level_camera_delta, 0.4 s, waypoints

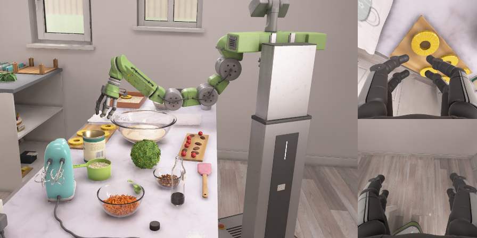R 612 368 2424, 0 71 71, 100 0 0, 126, tips 18 -74 147, 18 74 147, -18 74 147, -18 -74 147. L -347 530 1713, -30 93 -22, 57 0 -82, 33, tips 18 25 146, 18 -25 147, -18 -25 147, -18 25 147. Base. Camera 1519, 1 30 95, 100 -3 0

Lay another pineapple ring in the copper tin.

R500500500 L496549505500500501500t500500500i500500500m500500500r500500500 B500500500
